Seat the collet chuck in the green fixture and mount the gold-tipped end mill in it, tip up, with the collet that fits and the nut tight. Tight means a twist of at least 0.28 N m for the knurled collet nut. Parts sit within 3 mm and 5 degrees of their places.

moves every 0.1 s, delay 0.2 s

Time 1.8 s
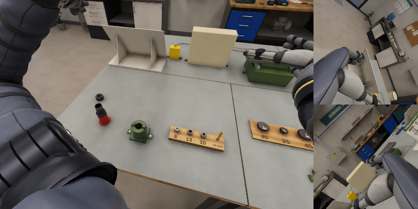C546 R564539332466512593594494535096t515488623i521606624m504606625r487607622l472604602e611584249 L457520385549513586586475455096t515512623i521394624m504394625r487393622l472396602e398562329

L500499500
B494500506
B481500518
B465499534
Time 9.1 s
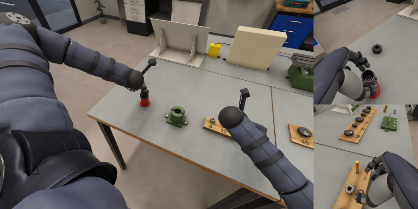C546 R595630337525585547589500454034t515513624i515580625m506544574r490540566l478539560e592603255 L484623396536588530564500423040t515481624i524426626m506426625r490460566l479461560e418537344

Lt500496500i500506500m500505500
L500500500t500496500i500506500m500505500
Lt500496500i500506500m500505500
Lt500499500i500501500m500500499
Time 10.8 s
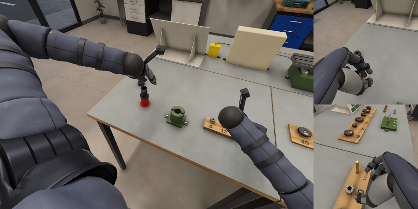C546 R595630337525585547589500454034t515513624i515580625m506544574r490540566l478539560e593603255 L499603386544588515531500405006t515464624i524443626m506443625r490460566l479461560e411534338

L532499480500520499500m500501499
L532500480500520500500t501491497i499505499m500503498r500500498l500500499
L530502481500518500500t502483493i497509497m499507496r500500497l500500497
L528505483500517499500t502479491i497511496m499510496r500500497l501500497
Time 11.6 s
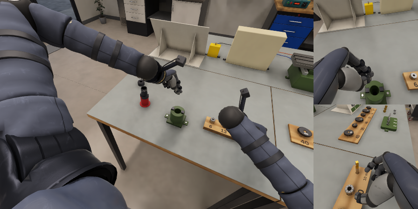C546 R595630337525585547589500454034t515513624i515580625m506544574r490540566l478539560e592603255 L524604369546588490479500402000t515456623i524451625m506450624r490460563l479461557e424526344

Lr500499498l500499499
Li500502499m500500499
L499500501t500497500r499499500
L494500503500496500500t500505501i501494501m500493501r500500501l500500502
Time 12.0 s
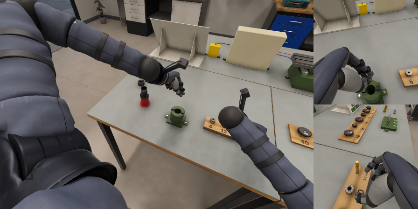C546 R595630338525585547589500454034t515513624i515580625m506544574r490540566l478539560e593603255 L526605367545588488474500403000t515458623i524449626m506449625r490460560l479460554e426526344

L487500506500493500500t500519502i502481502m501480502r500501503l500500503
L480501509500489500500t500528501i502471501m500476501r500502504l501502505
L475501511500486500500t500525500i501475500m500478500l501502503
L472501512500484500500i498485498m500486499r500500502l500501503
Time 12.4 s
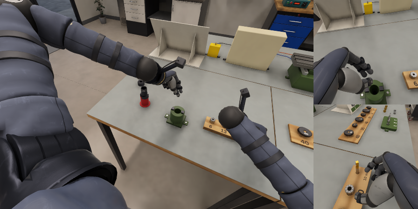C546 R595630337524585547589500454034t515513624i515580625m506544574r490540566l478539560e592603255 L523605369546588490479500402005t515463624i525444626m506442626r490460561l479459555e424527344

L471500514500483500500r500499501
L471501514500483500500r500499501e485510493
L472501514500483500500r500499501
L472501513500483501500r500499501
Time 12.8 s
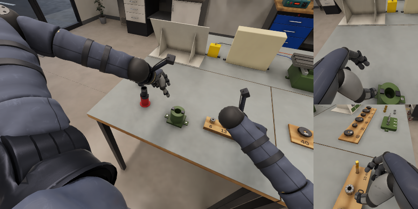C546 R595630337524585547589500454034t515513624i515580625m506544574r490540566l478539560e593603255 L512605375547588501502500400053t515487624i524419625m506419625r490461564l479461559e416533341

L471502513500483501500
L471502514500484500500
L471503514500484500500
L472506514500483500500
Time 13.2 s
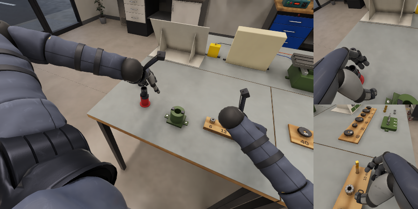C546 R595630337524585547589500454034t515513624i515580625m506544574r490540566l478539560e592603255 L498606382545588514530500405055t515488624i524419625m507419625r490460566l479461560e409537338

L473507513500483501500
L475510512500484501500
L478511511501486500500
L484510508500489500500
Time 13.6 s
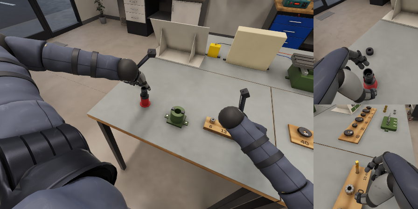C546 R595630337524585547589500454034t515513624i515580625m506544574r490540566l478539560e593603255 L486609388540588524552499415055t515488624i524419625m507419625r490460566l479461560e405543336

L490508504500492500500
L496504502
hold
hold
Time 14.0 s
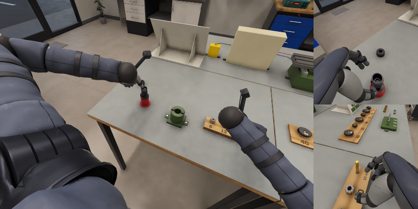C546 R595630337525585547589500454034t515513624i515580625m506544574r490540566l478539560e593603255 L480613391537588530564500423055t515488624i524419625m507419625r490460566l479461560e406544336

hold
L504505503t500495500i500504500m500504500
L508511507i500505500m500505500
L511518509500500501500t500495500i500505500m500505500
L510521508t500496500i500505500m500505500
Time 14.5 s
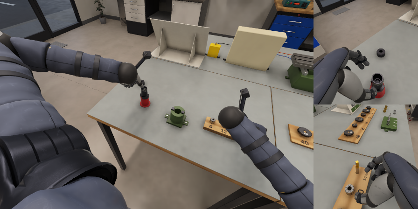C546 R595630338525585547589500454034t515513624i515580625m506544574r490540566l478539560e593603255 L480614392537588530564500423053t515487624i524419625m507419625r490460566l479461560e408542337

L507519505t500496500i500505500m500505500
L503514502t500496500i500505500m500505500
L500508500t500496500i500505500m500505500
L500503499t500496500i500504500m500505500
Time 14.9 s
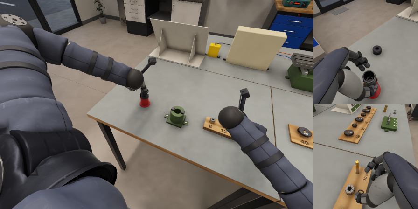C546 R594630337524585547589500454034t515513624i515580625m506544574r490540566l478539560e592603255 L484622395536588530564500423041t515482624i524426625m507426625r490460566l479461560e417538343

L500501500t500496500i500504500m500505500
L500500500t500496500i500504500m500505500
Lt500496500i500505500m500501500
Lt500495500i499500500m500499500
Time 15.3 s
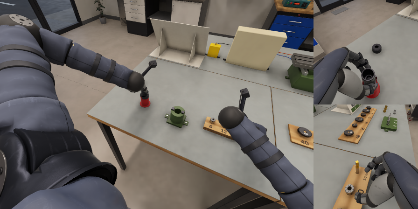C546 R595630338525585547589500454034t515513624i515580625m506544574r490540566l478539560e593603255 L484624396536588530564500423031t515477624i524431625m507432625r490460566l479461560e419538345

Lt500495499i499502499m500503499
Lt501487496i499506498m499508497r500500498l500500498
Lt502481494i499511497m499512496r500500497l501500497
Lt502480494i499511497
Li499511497m500511496r500500497l501499497
Lr500500497
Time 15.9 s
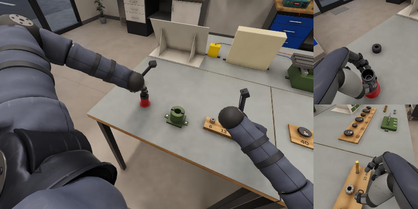C546 R595630337524585547589500454034t515513624i515580625m506544574r490540566l478539560e592603255 L484624395536588530564500423026t515474624i524433625m506433625r490460565l479461559e419538344

Ll500500498
Lr500500497l500500498
hold
Lr500499497l500499498
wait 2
L501499499r499499499l500499498
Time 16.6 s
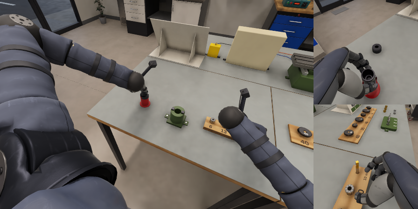C546 R595630337525585547589500454034t515513624i515580625m506544574r490540566l478539560e593603255 L484624395536588530564500423025t515474624i524434625m506434625r491459558l479460553e419538344

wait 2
L500487499r500499499
L501476499
L503467498500503500500
L505465495500506500500
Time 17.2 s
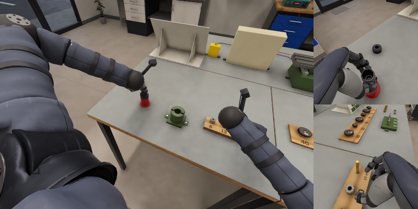C546 R595630337525585547589500454034t515513624i515580625m506544574r490540566l478539560e593603255 L484623395536589530564500423025t515474624i524434625m506434625r490458557l478458551e418538344

L512468490500512500500
L521474486500517500500
L526480483500519500500
L529484481501519499500
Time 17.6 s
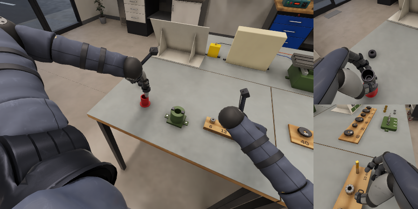C546 R595630337525585547589500454034t515513624i515580625m506544574r490540566l478539560e593603255 L488609392539589525554500416025t514474624i524434625m506434625r490458556l478458551e411537339

L530488480501519499500
L530490480500519500500
L531493479500519500500
L531495479500519500500
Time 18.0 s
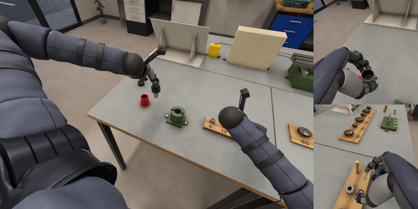C546 R595630337525585547589500454034t515513624i515580625m506544574r490540566l478539560e593603255 L499603385544588515531500405025t514474624i524434625m506434625r490458556l478458551e411535338

L531498479500519499500
L531499479500519499500
L529501480500518500500
L527503482500516500500
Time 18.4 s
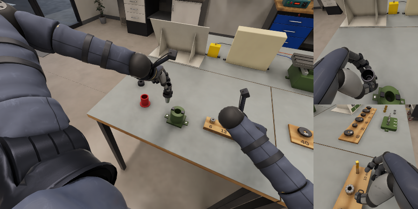C546 R595630337525585547589500454034t515513624i515580625m506544574r490540566l478539560e592603255 L512602376547589502504500400025t514474624i524434625m506434625r490458556l478458551e416530340

L521504486500513499500
L514503491500509499500t503479494i498510497
L506501496500505500500
L501499498
